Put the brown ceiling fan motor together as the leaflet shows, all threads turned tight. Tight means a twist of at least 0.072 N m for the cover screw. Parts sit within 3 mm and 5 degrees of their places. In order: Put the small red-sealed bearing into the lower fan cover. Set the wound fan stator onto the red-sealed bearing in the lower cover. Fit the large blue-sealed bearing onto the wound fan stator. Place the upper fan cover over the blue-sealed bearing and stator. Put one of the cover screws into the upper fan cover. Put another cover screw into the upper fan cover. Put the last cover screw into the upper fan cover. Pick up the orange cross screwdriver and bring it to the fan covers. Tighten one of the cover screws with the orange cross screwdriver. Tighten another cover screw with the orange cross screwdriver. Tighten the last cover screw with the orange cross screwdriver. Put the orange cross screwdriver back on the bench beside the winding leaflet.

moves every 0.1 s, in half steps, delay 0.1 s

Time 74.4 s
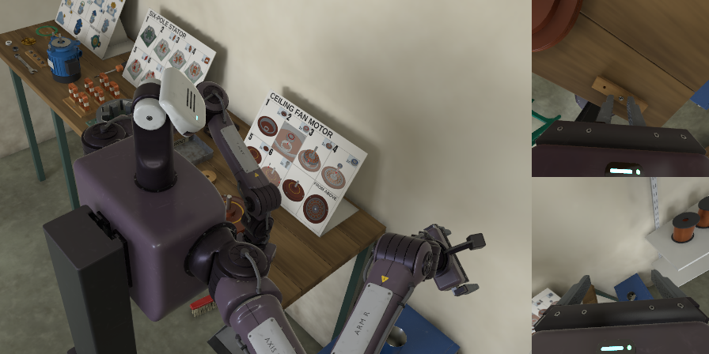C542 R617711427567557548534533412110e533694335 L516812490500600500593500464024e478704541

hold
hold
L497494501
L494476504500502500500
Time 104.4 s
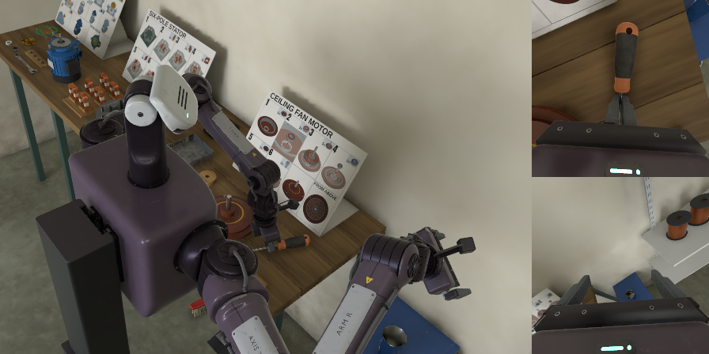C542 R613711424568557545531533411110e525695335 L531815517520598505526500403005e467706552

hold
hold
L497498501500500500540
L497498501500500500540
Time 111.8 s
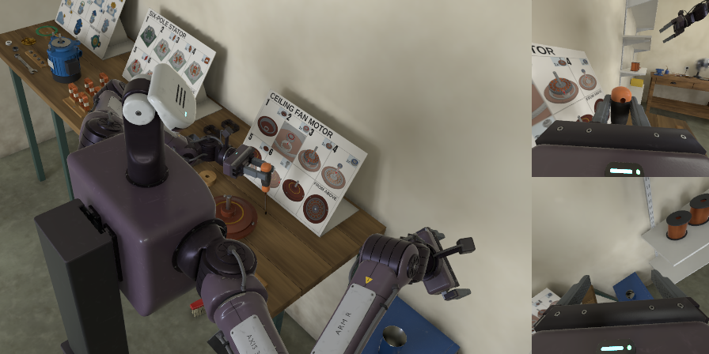C542 R613711424568557545531533411110e525694335 L527773554586498449449500414033e415719563

L492516499518500534500e471452503
L492516499517500536500e475462500
L491514501519500536500e485464499
L491512501519500536500e497466501
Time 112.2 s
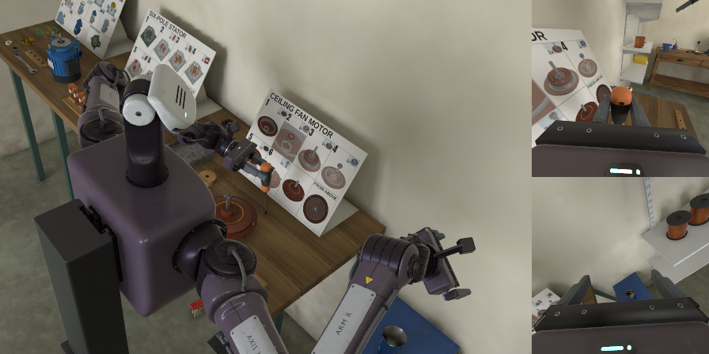C542 R613711424568557545531533411110e525695335 L527774554584526452450500414032e409708564

L493512502520500534507e501474503
L491510501520500533500
L491508501520500534500
L493508502520500534500
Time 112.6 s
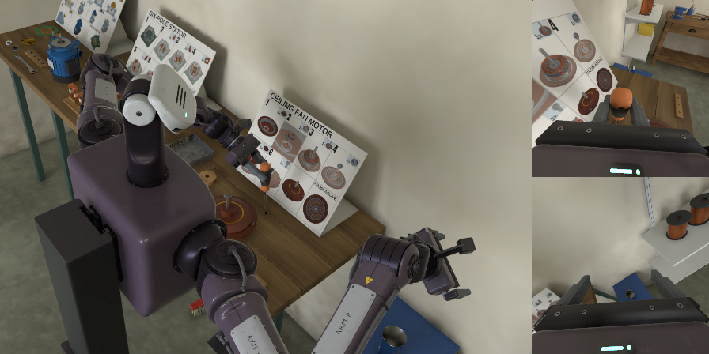C542 R613711424568557545531533411110e525695335 L526776555573553457450500414032e409701564

L493508502518500534500
L491508501520500534500
L491506501520500533500
L493506502518500532500
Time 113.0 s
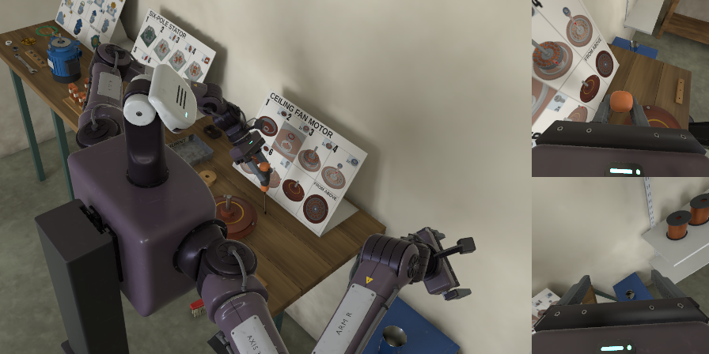C542 R613711424568557545531533411110e525695335 L525777555558574466450500414032e415694564

L493506502518500534500
L493506502520500534500
L493506502520500533500
L493504502518500532500
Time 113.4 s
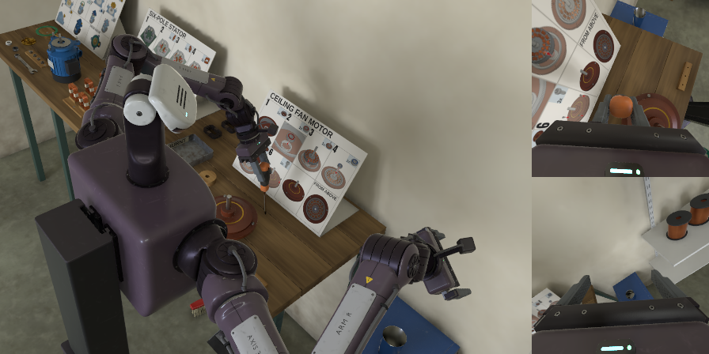C542 R613711424568557545531533411110e525695335 L524778556537590478449500414032e427687564

L493504502518500532500e580480483
L493504502518500534500
L496504501514500526500
hold
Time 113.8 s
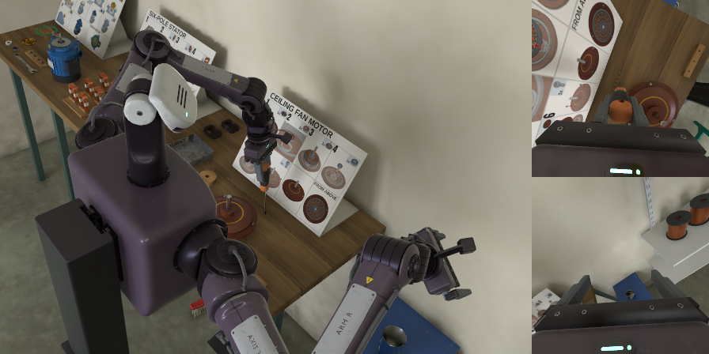C542 R613711424568557545531533411110e525694335 L523778556514599491450500414032e443681560

L496504499503500503500
hold
hold
L498482499498500499490
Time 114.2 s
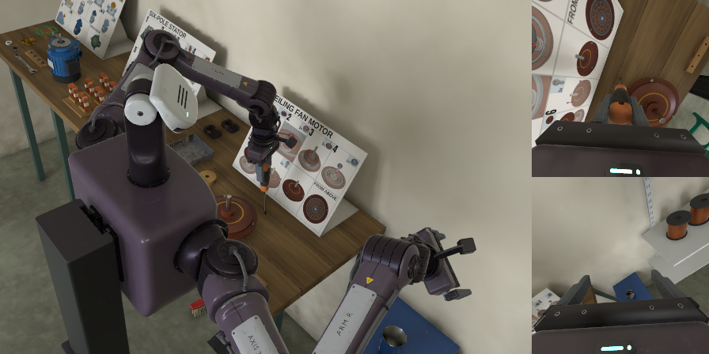C542 R613711424568557545531533411110e525694335 L522778556508600495450500414032e447680559

L499460497498496499500
L500454487500486500500
L493464476501474503500
L490474473501468504500
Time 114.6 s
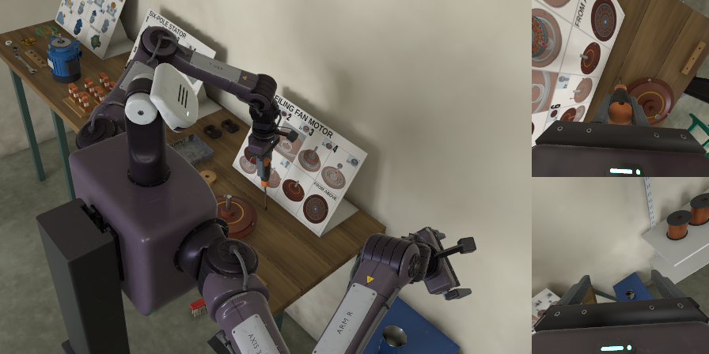C542 R613711424568557545531533411110e525694335 L522772556508600495454500411032e446677558

L492480474501466504500
L494484475501466503500
L492486474501466503500
L491486471499468504500
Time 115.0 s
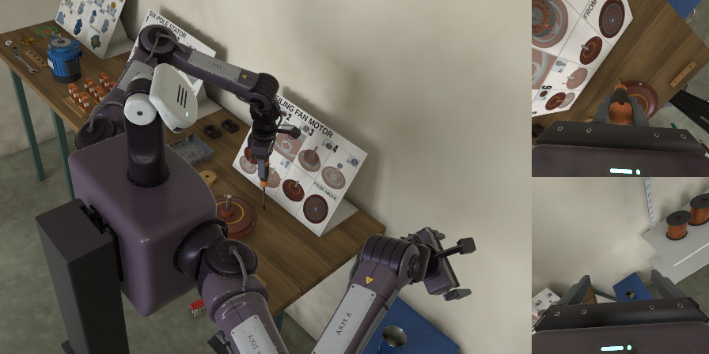C542 R613711424568557545531533411110e525694335 L521768550506600498478500402032e446676558

L491488471499468504500
L491488471501466504500e514488490
L492488470501466504500e515480486
L492488470499468504500e514488490
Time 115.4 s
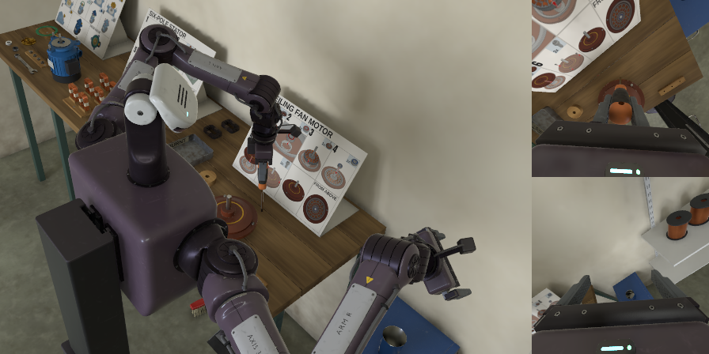C542 R613711424568557545531533411110e525694335 L520765544503600500504500400032e447675557

L491488471499468504500e512486489
L490490473499468504500e513480486
L490490473499470504500e512486489
L493490478499476504500
